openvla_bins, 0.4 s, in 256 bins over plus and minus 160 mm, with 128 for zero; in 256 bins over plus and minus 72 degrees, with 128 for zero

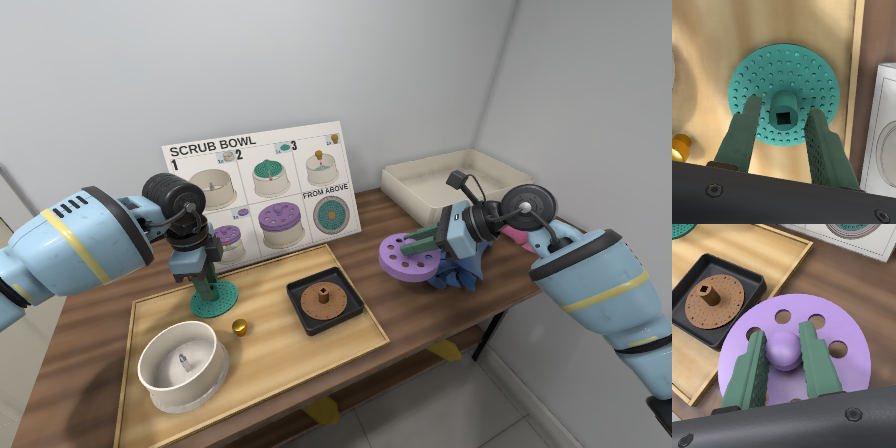R 145 40 567, -72 31 62, 39 -56 73, 24. L -259 126 583, 0 80 60, -12 -59 80, 35. Base. Camera 1302, 0 -80 -60

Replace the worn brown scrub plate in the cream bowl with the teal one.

128 128 128 128 128 128 2 128 135 133 128 128 128 0 128 128 128
